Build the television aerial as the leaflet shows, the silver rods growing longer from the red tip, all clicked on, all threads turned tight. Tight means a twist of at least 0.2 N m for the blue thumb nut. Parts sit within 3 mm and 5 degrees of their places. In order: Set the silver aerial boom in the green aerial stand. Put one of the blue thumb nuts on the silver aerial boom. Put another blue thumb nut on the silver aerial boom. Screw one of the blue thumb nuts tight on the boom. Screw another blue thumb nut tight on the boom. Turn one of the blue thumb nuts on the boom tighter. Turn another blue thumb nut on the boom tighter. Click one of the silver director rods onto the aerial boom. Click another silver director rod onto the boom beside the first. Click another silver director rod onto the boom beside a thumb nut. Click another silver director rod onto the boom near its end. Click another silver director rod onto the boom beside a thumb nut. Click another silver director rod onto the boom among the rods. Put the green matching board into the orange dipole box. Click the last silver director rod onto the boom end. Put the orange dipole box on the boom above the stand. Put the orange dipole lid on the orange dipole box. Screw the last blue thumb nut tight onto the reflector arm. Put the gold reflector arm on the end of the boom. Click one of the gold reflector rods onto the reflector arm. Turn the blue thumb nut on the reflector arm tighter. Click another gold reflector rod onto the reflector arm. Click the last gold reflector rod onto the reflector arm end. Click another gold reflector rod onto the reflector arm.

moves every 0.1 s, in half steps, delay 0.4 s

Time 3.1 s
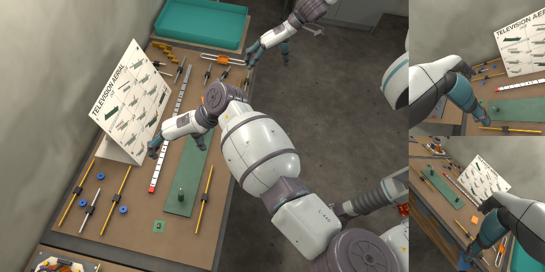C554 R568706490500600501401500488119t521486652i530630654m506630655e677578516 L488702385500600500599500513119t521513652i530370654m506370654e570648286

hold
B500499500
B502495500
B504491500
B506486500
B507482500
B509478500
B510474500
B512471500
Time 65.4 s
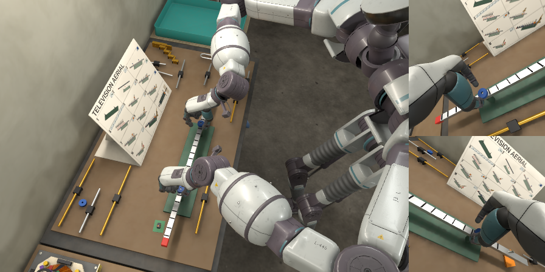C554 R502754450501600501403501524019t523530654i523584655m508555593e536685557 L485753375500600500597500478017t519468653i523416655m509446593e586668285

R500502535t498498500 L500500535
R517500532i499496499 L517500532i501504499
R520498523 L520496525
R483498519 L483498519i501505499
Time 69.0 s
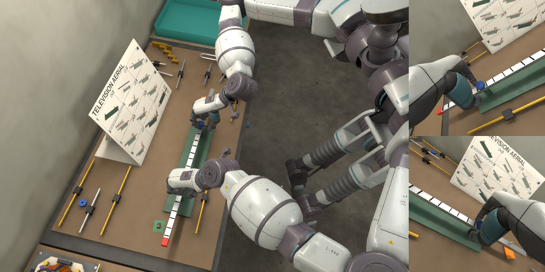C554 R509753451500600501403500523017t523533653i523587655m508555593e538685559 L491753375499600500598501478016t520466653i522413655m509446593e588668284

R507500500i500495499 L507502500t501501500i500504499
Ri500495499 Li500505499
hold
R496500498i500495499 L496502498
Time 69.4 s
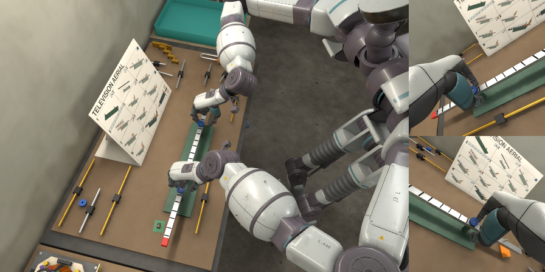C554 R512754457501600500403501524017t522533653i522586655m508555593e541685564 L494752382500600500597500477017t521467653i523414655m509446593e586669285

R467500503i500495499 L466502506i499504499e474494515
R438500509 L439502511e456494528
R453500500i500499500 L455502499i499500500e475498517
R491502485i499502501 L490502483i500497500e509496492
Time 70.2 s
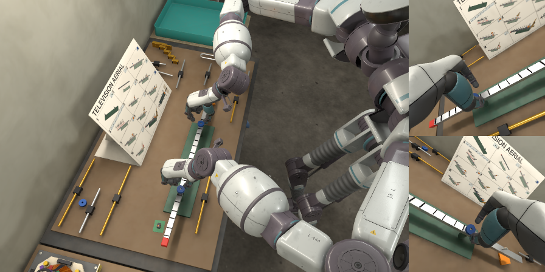C554 R504754457502600501403501523020t519528653i523581654m508555592e540683563 L486753383501600500597499477019t525472653i523419654m509446593e582668288

R491502496498494501500t503506500 L490502494500492500500t496493499
R511500510498486501500t502507499 L511498510500484500500t498494499
R525500518500482500500t501507499e519488533 L526498517498482501500t501495499
R526500517500482500500t498505499e520488530 L526500517499480503500
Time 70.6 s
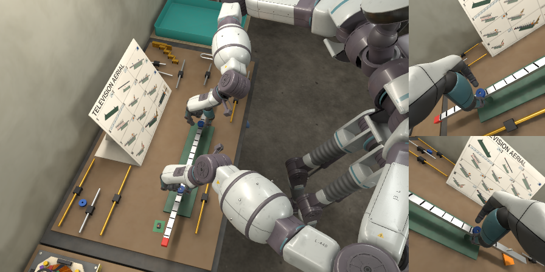C554 R503754451501600501403501523021t521528654i523584655m508555592e537685558 L485753376500600500597500478020t521471654i523416655m509446593e584668286

R516500511500482500500t494501499e519488528 L517500513500480500500t505498500
R506502506500480500500t494500499 L507500508500480500500t506499500
R499502503500480500500t495499500 L501500502500480500500t505500500
R498502501497482499500 L500502500500480500500
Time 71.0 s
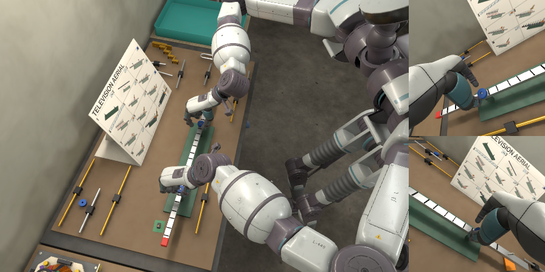C554 R505754452501600501401501514014t528535653i523584655m508555592e540683563 L487753377500600500599500488014t516466653i523416655m509446593e584670286

R500498500497482499500t500498501 L500500500500480500500t502501500e486498508
R503500501500482500500t501498500 L500500500497480499500
R501500502500482500500t501498500 L500500500497480499500t501501500
R498500501500482500500 L501500502500480500500t499501500
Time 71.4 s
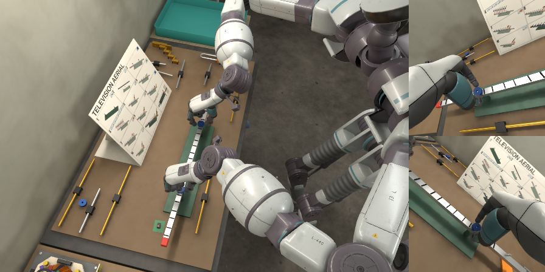C554 R506754454501600501400501500014t520535653i523584655m508555592e543682567 L489753379500600500600500503014t522466653i523416655m509446593e582671288

R500500500500482500500 L500500500500480500500
R500500500498484501500 L500500500500480500500
R500500500497484499500e511488514 L500500500500480500500t499501500
R500500500499482498500 L501500502498482501500
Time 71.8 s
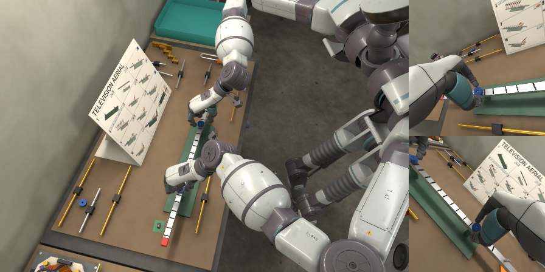C554 R506754454501600501401501486017t521532653i523584655m508555592e546680571 L489753378500600500598500519016t523467653i523416655m509446593e579672290

R499498498500482500500 L500500500497482499500
R500500500500482500500 L500500500499480498500
R498500501500482500500 L500500500500480500500e483500515
R498500501497484499500 L500500500500482500500
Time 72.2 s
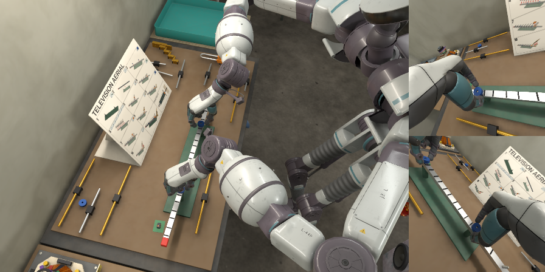C554 R506754454501600500404501473017t521532653i523584655m508555592e548678573 L489753378500600501594500533016t522468653i523416655m509446593e576673292

R500500500497490499500 L500500500500488500500
R501502502500496500500
hold
hold
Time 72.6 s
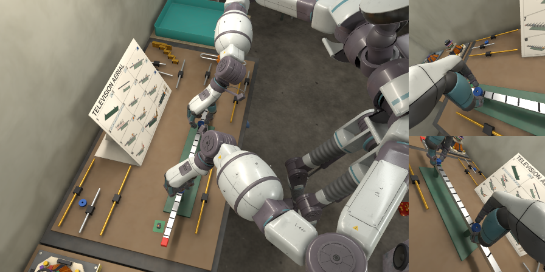C554 R506754453501600501408501460017t521532653i523584655m508555592e550677576 L489753378500600500588500547017t522468653i523416655m509446593e573674295

Rt500502500i500498500
Rt500505500i500495500
hold
Rt500504500i500495500
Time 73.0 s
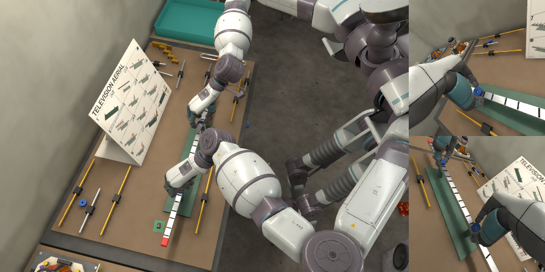C554 R506754454501600500410501457017t521532653i523584655m508555592e550677576 L489753378500600500587500550017t522468653i523416655m509446593e573674295

Rt501499500i501495500
Rt501506498i501494498
Rt502519495i503482494m500500497
Rt503525492i504478491m500499496
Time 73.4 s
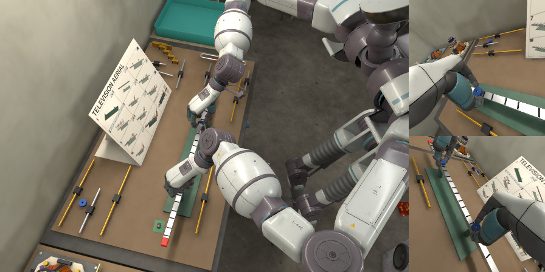C554 R506754454501600500410501457012t521535653i523579655m508555592e551677576 L489753378500600500587500550017t522468653i523416655m509446593e573674295

Rt502518495i502485495
Rt502515496i502487496m500500496
Rm500500496
R500500500500502500500m500500496
R500500500500516500500m500500496
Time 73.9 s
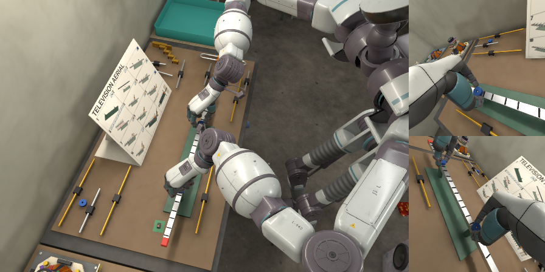C554 R506754454501600500410501457008t521537653i524577654m508554589e551677576 L489753379500600500587500550017t522468653i523416655m509446593e573674295

R500498500500530500500
R500498500500536500500t502516496i502485496m500500496e479512476
R499500498501538502500t503520494i503482494
R499498498501538502500t503523493i503479493m500501497
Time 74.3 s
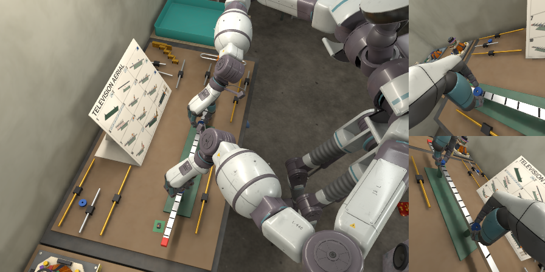C554 R506754454501600500408501462009t521537653i524577654m509554584e550677576 L489753378500600500587500550017t522468653i523416655m509446593e573674295

R500498500500538500500t504526491i504476491
R500500500500538500500t505529490i504473489e474510464
R499498498503536501500t506532488i505470487
R499498498503536501500
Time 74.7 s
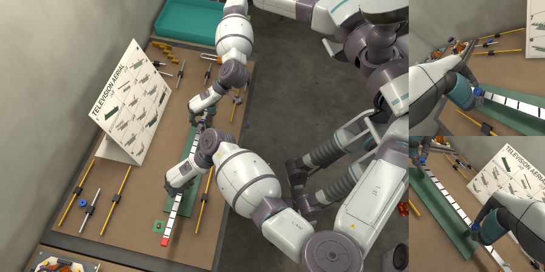C554 R506754454500600500401500488009t520537653i524577655m509555580e546681570 L489753378500600500587500550017t522468653i523416655m509446593e573674295

R500498500500538500500
R500498500500538500500
R499498498502538499500e475514459
R499498498503538501500
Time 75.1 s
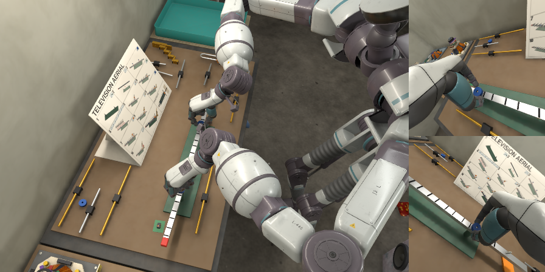C554 R506754454500600500401500515008t520537653i523576654m509555579e541684563 L489753378500600500587500550017t522468653i523416655m509446593e573674295

R499498498503538501500e477512460
R500498500502538499500e475500461
R500498500502538499500e472484461
R500500500502538499500e472478461
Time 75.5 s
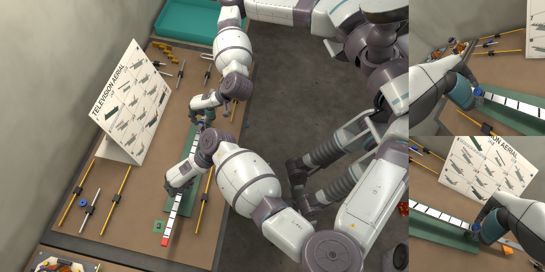C554 R506754454500600500409500542008t519537653i524576654m509555579e537688556 L489753379500600500587500550017t522468653i523416655m509446593e573674295

R500500500502538499500e473476462
R500498500502538499500t510532488e476476463 L500500500
R500498500502534499500e480480466
R500498500500522500500
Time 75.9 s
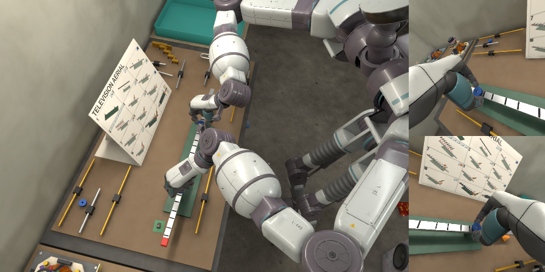C554 R506754454500600500425500566008t518538652i524577654m509555579e531686548 L489753378500600500587500550017t522468653i523416655m509446593e573674295

hold
hold
R501500502
Rt512532488i504471488
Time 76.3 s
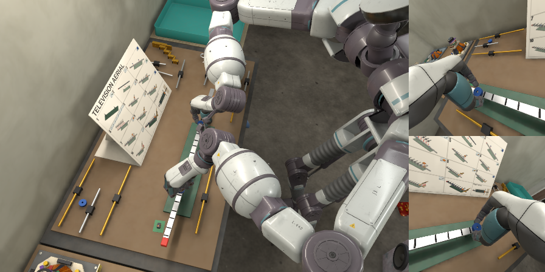C554 R506754454500600500441500581008t517537652i525577654m509555579e528683542 L489753378500600500587500550017t522468653i523416655m509446593e573674295

Rt506517496i501485495
Rt499500500i500499500
Rt500499500i500501500
hold
Rt501500500
Rt501500500i500501500
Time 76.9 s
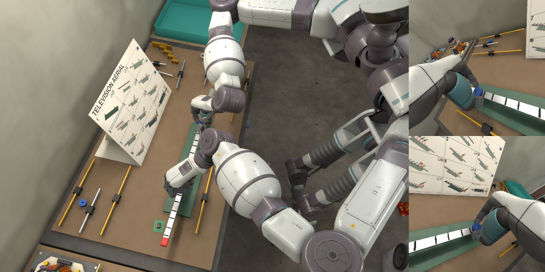C554 R506754454500600500442500581009t517537653i524577655m509555579e528683542 L489753378500600500587500550017t522468653i523416655m509446593e573674295

Rt501496500i500504500m500500501
Rt503495500i499506500m500499506
Rt504497500i498505500m500500507
Ri498502500m500500507
Rt502501500i499500500m500500507
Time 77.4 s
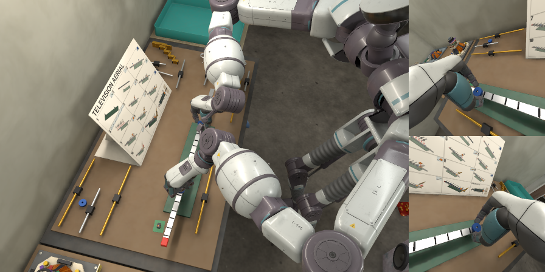C554 R506754454500600500442500581014t517534653i525580655m509555579e528683542 L489753378500600500587500550017t522468653i523416655m509446593e573674295

Rm500499506
R500500500500492500500e497476502
R500500500500478500500m500500502e495452508
R500496500500468500500e500450516
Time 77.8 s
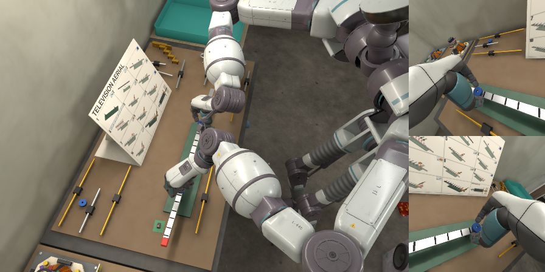C554 R506754454500600500442500582019t521531653i523585655m509555588e528683542 L489753378500600500587500550017t522468653i523416655m509446593e573674295

R500498500500464500500
R498498501500464500500
R501500502500464500500e513480530
R498500501500464500500
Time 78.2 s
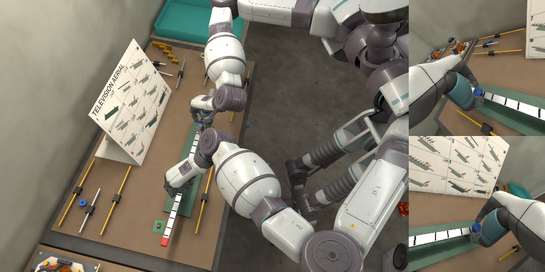C554 R506754454500600500431500572018t521531653i523585655m509554592e527675543 L489753378500600500587500550017t522468653i523416655m509446593e573674295

R500500500500464500500
R500500500499464498500
R500498500497464499500
R500498500498464501500
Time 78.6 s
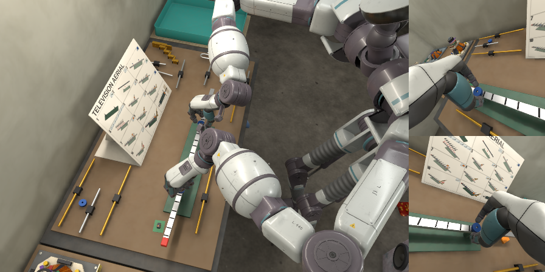C554 R506754454500600501414500551018t521531653i523585655m509554592e530671549 L489753379500600500587500550017t522468653i523416655m509446593e573674295

R501500502498464501500
R501500502498464501500
R500500500497466499500
R498500501499466498500
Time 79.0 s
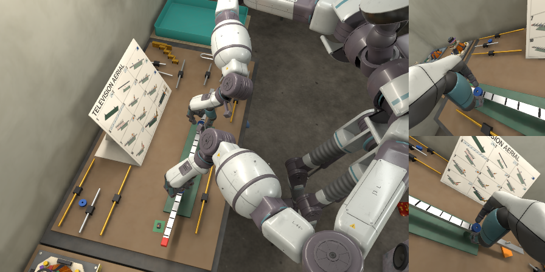C554 R506754454500600501403500526018t521531653i523585655m509554592e534669557 L489753378500600500587500550017t522468653i523416655m509446593e573674295

R498500501500464500500
R500500500498464501500
R500500500497464499500
R500500500499464498500e523486526
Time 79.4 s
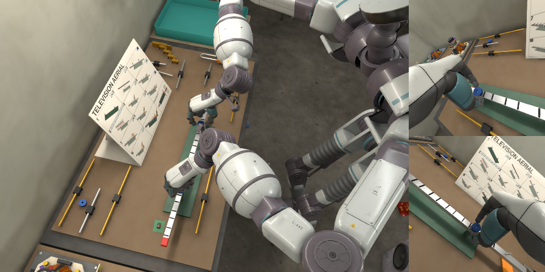C554 R506754454500600501400500499018t521531653i523585655m509554592e539667564 L489753378500600500587500550017t522468653i523416655m509446593e573674295

R499500503499464498500
R500500500497472499500
hold
hold
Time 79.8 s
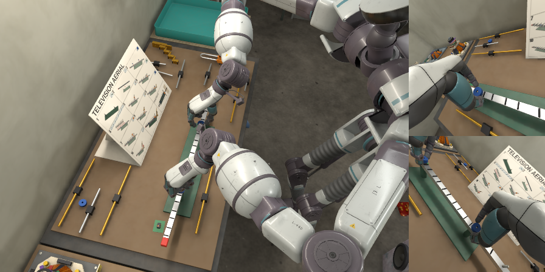C554 R506754454500600501404500472018t521531653i523585655m509554592e544665570 L489753379500600500587500550017t522468653i523416655m509446593e573674295

R500500500500500500500
hold
hold
Rt500502500i500496500
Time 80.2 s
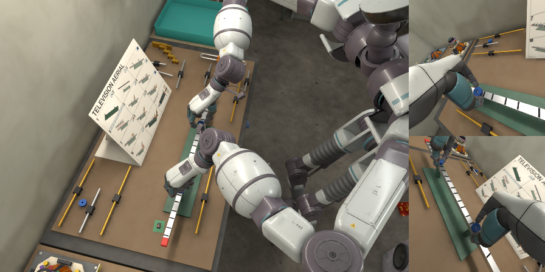C554 R506754454500600500408500460018t521531653i523585655m509554592e546664573 L489753378500600500587500550017t522468653i523416655m509446593e573674295

Rt500504500i500495500
R499500498i501495500
Rt500503500i501495500
Rt500503500i501495500
Rt500498500i500495500
Rt501510498i501489497m500500499
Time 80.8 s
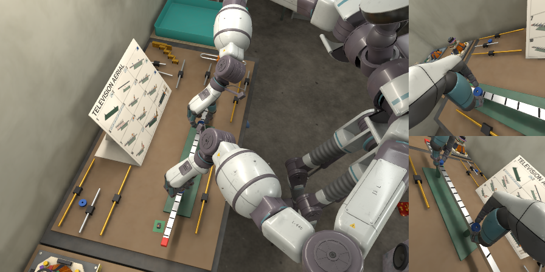C554 R506754454500600500408500460012t521535653i523580655m509554592e546664573 L489753378500600500587500550017t522468653i523416655m509446593e573674295

Rt503523493i504478491m500500496
Rt504533488i506469486
Rm500500496
Rt503532488i506469487m500500496
R502500499500502500500m500500496
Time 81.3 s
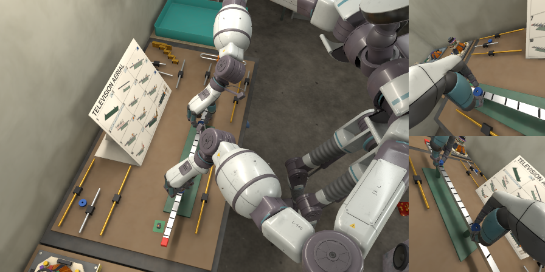C554 R506754453500600500408500460009t521536653i524576655m509554591e546664573 L489753378500600500587500550017t522468653i523416655m509446593e573674295

R500500500500516500500m500500496e490502487
R500500500500530500500
R500500500500538500500m500500496
R500500500500538500500e475510470
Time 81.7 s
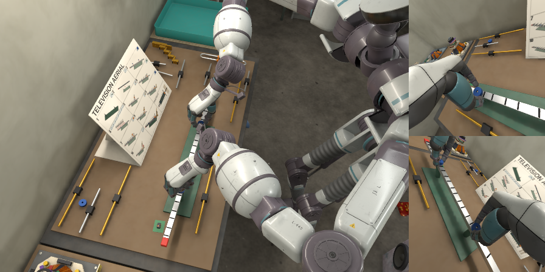C554 R506754453500600500408500461008t521537652i524576654m509554585e546664573 L489753378500600500587500550017t522468653i523416655m509446593e573674295

R500498500502538499500
R499498503502538499500t510531489m500501498
R499500503503538501500
R502498503503540501500e472510461
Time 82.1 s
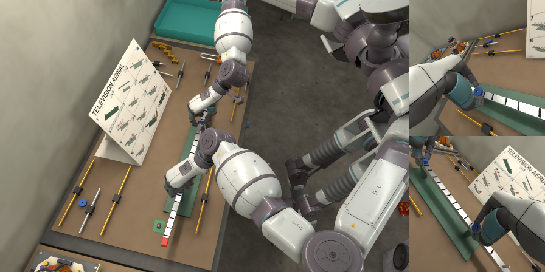C554 R506754453500600499401500485007t516538652i524575654m509554581e542667568 L489753378500600500587500550017t522468653i523416655m509446593e573674295

R502498503500540500500t514532489i506471487
R502500503502540499500
R502498503502540499500e476510463
R502498503502540499500
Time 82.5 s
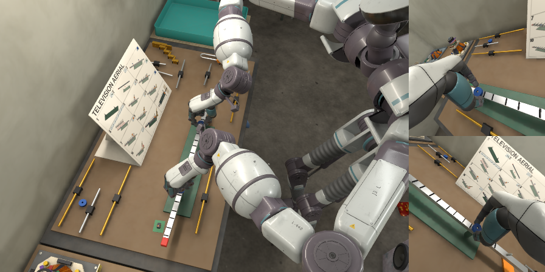C554 R506754453500600500401500514007t514538652i524575654m509555579e537670561 L489753378500600500587500550017t522468653i523416655m509446593e573674295

R504498502502540499500t516532489i505472488
R504498502502540499500e479514461
R504498502503540501500t518532488
R499498498503540501500t517531488i497471486e477498458
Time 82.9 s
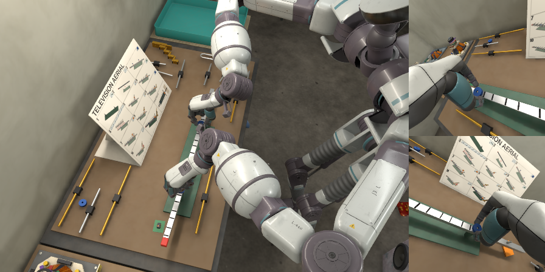C554 R506754453500600499409501541007t513537652i524574654m509555579e532673554 L489753378500600500587500550017t522468653i523416655m509446593e573674295

R497500495502538499500i495470485e474470457
R498500497502536499500t519530488e474454457
R504498502501524497500t523532488i503472488
Ri504473489
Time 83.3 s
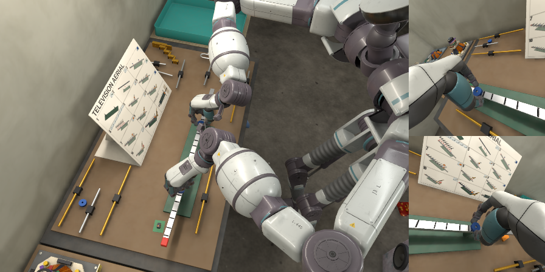C554 R507754454500600500425500566004t514540652i533573654m509555579e528675546 L489753379500600500587500550017t522468653i523416655m509446593e573674295

Rt525533488i504474489
Ri502472488
Rt516525492i500475489
Rt506509498i502491497
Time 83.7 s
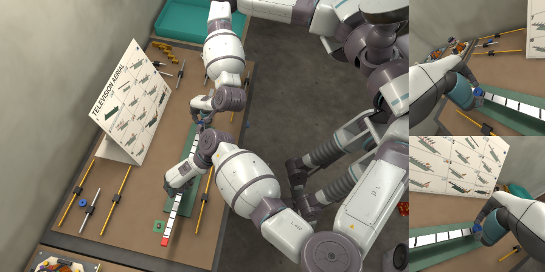C554 R506754454500600500436500577006t512538652i527574654m509555579e525669541 L489753378500600500587500550017t522468653i523416655m509446593e573674295

Rt499500500i502499500
Ri502500500
R502500499500502500500t501500500i501500500
Rt501500500i501500500
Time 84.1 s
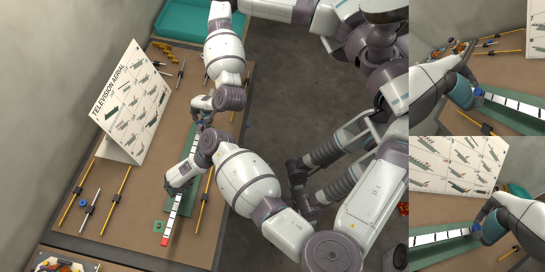C554 R506754454500600500436500577008t514537652i526575655m509555579e525669541 L489753378500600500587500550017t522468653i523416655m509446593e573674295

Rt501497500i501502500
Rt504494500i500507500m500499504
Rt506495501i497509500m500499508
Rt506498501i496506500m500498509
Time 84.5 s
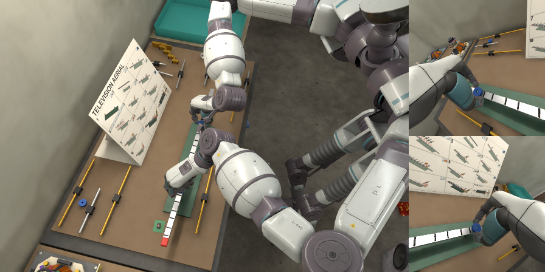C554 R506754454500600500437500578010t513536652i529577655m509555579e525670540 L489753378500600500587500550017t522468653i523416655m509446593e573674295

Ri496502500m500500508
Ri497500499m500500506
R500500500500498500500t501501500
R500500500500486500500
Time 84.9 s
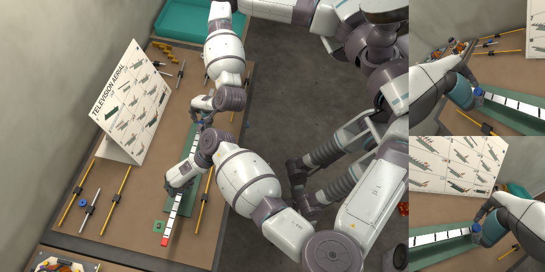C554 R506754454500600500437500578018t519531653i526585655m509554587e525670540 L489753378500600500587500550017t522468653i523416655m509446593e573674295

R500500500500472500500t501500500i499500500e507480519
R500498500500466500500
R500498500500466500500
R500500500500466500500
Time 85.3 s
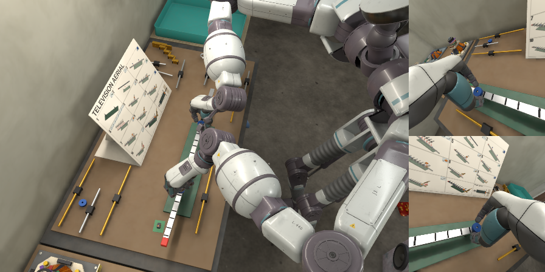C554 R506754454500600500434500575017t521532653i523585654m509554592e525669541 L489753378500600500587500550017t522468653i523416655m509446593e573674295

R500502500500466500500
R500500500498466501500e516482530
R498498501498466501500
R501498502499466498500
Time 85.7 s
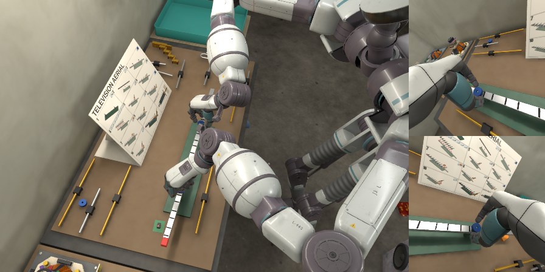C554 R506754454500600501417500556018t521532653i523585654m509554592e528665546 L489753378500600500587500550017t522468653i523416655m509446593e573674295

R501500502499466498500
R500500500498466501500e520486534
R500500500498466501500
R500500500500466500500
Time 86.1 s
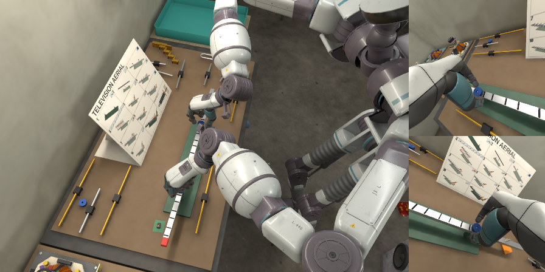C554 R506754454501600501405500532018t521531653i523585654m509554592e531662552 L489753378500600500587500550017t522468653i523416655m509446593e573674295

R498500501499466498500
R498500501497466499500e525488534
R499500503498466501500
R501500502500466500500
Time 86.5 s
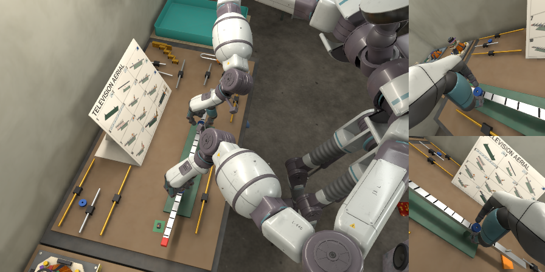C554 R506754454500600501400500507018t521531653i523585654m509554592e535660559 L489753378500600500587500550017t522468653i523416655m509446593e573674295

R500498500499468498500
R500500500497480499500
hold
hold
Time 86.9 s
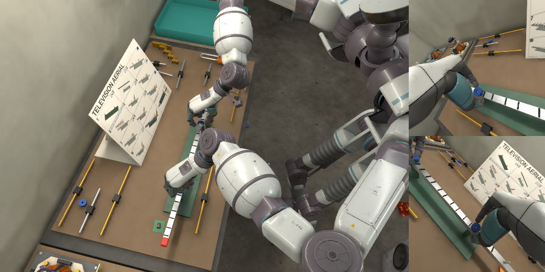C554 R506754454500600501402500481018t521531653i523585654m509554592e540658566 L489753379500600500587500550017t522468653i523416655m509446593e573674295

hold
R499500498t500503500i500498500
Rt500505500i500497500
hold
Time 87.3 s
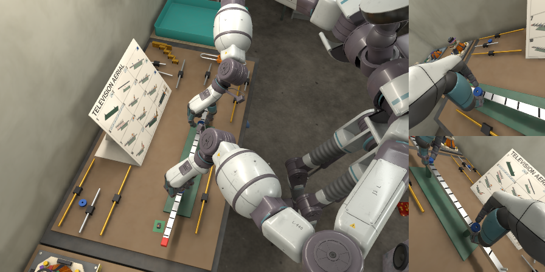C554 R506754454500600500404500472018t521531653i523585654m509554592e542657568 L489753378500600500587500550017t522468653i523416655m509446593e573674295

Rt500504500i500497500
Rt500499500i500497501
R500500500t500498500i500497501
Ri501495500
Ri501493500
